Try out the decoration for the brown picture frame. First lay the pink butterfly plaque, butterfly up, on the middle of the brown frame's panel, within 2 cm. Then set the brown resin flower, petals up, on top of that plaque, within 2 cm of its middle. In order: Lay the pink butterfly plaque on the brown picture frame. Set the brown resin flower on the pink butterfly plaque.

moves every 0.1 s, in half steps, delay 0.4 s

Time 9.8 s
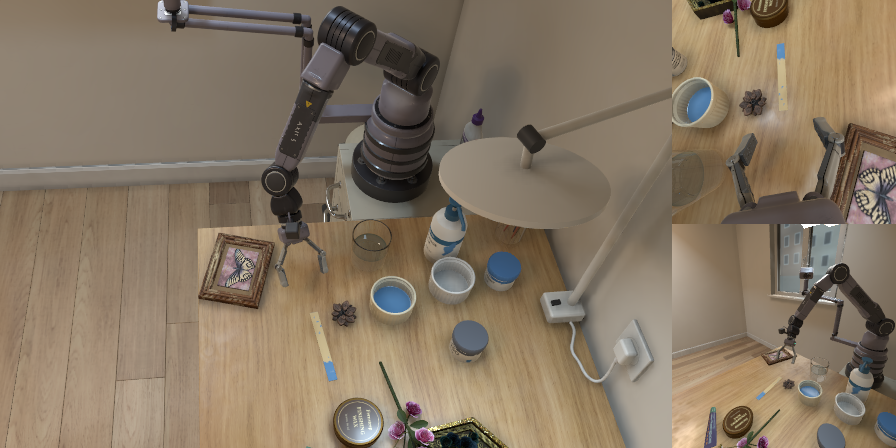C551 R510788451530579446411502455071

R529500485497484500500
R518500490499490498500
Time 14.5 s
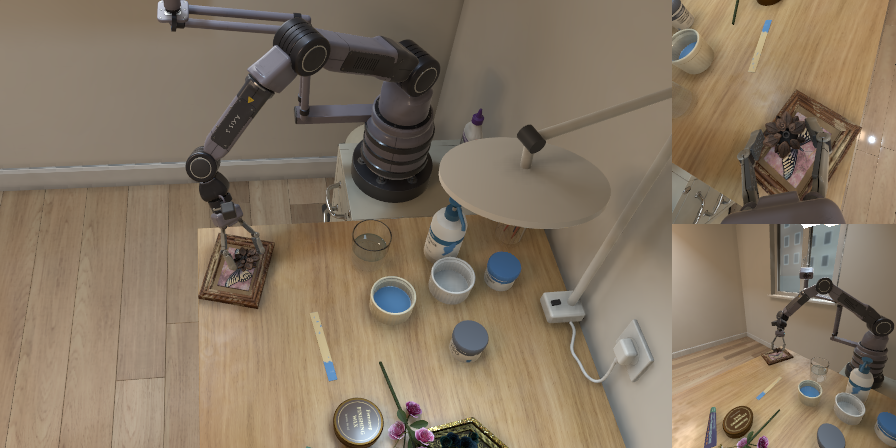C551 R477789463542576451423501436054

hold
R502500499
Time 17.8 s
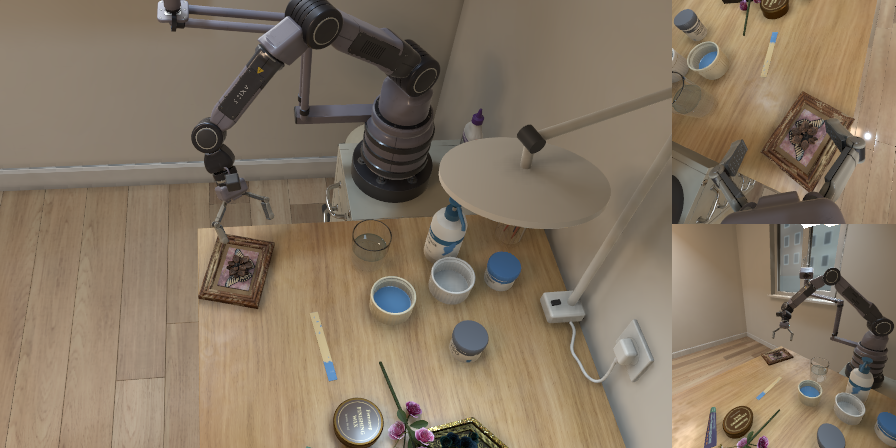C551 R480775469539577449421500438092

hold
hold
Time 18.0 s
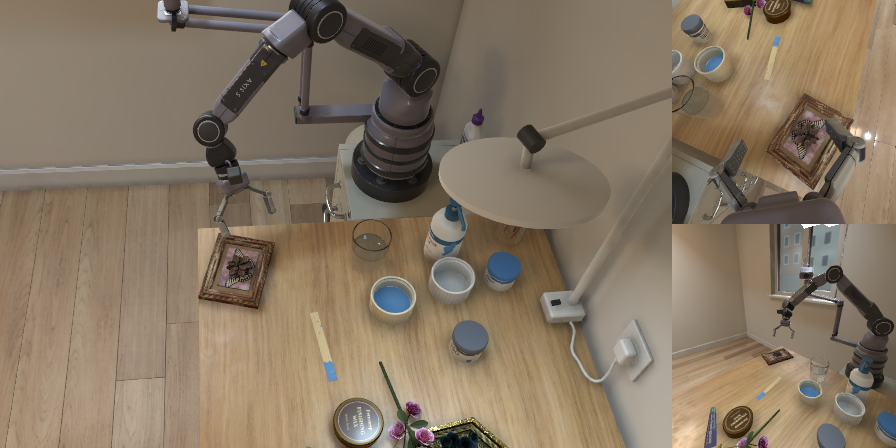C551 R481773469540577450421500438092

R497500500
hold
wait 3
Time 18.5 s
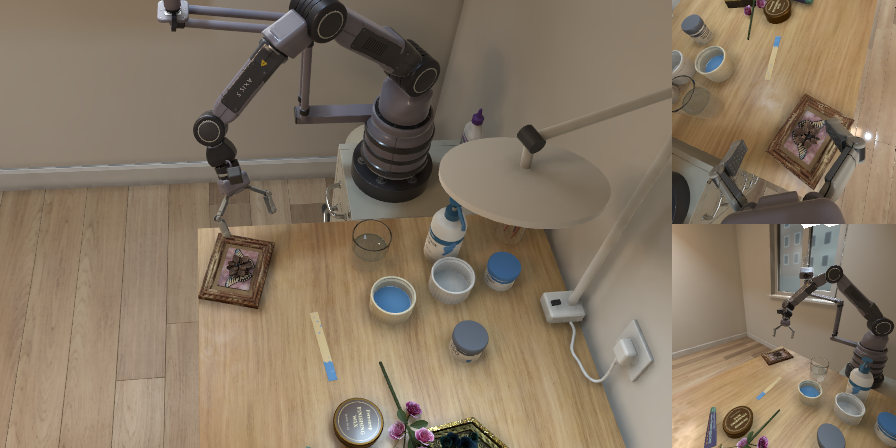C551 R481773469540577450421500438092

hold
hold
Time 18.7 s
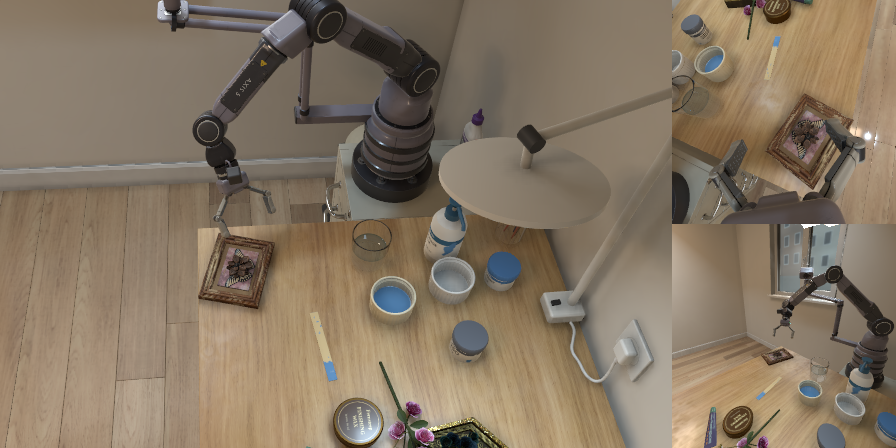C551 R481773469540577450421500438092

hold
hold
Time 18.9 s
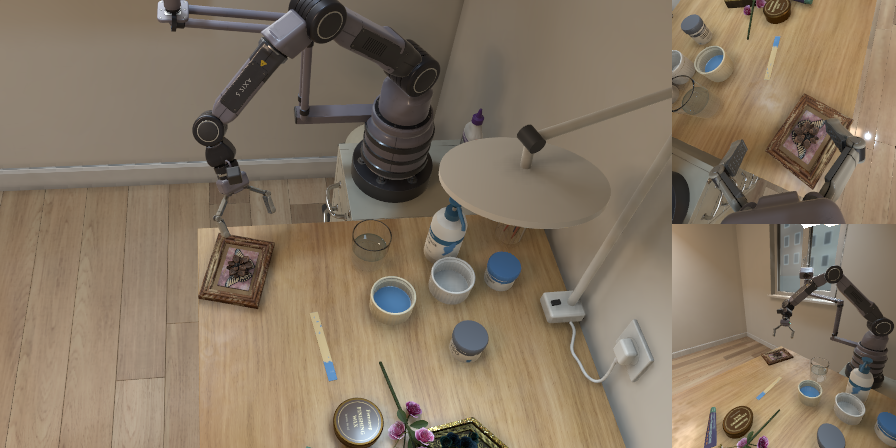C551 R481773469540577450421500438092

hold
hold
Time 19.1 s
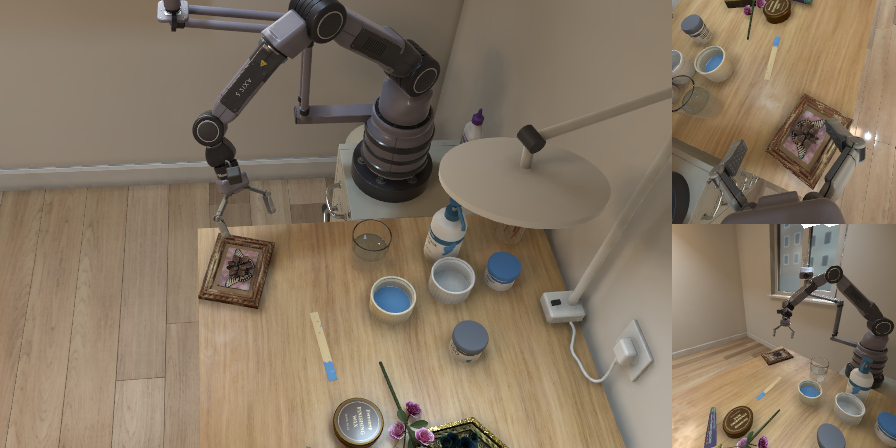C551 R481773469540577450421500438092

hold
hold
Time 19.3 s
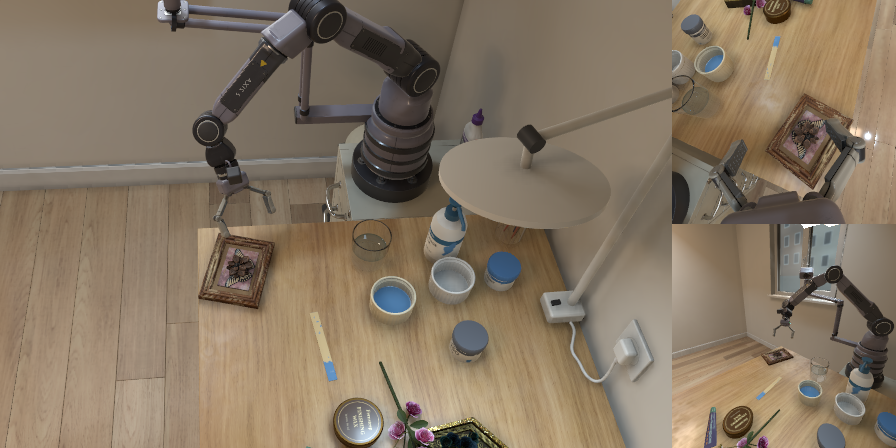C551 R481773469540577450421500438092

hold
hold
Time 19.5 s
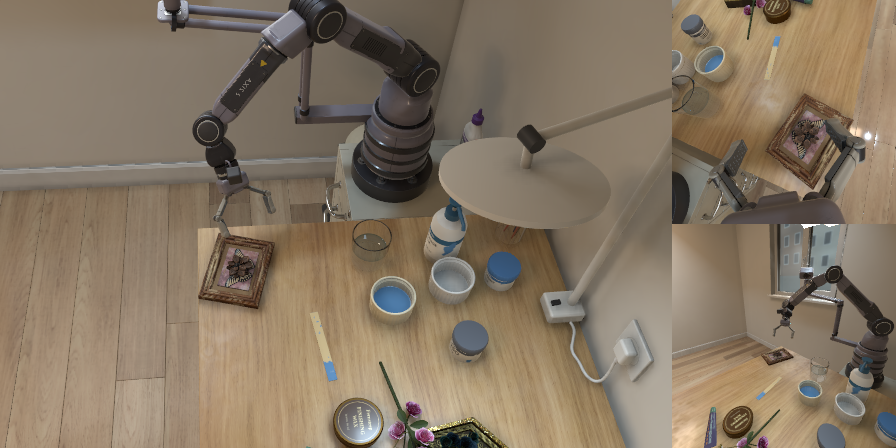C551 R481773469540577450421500438092

done
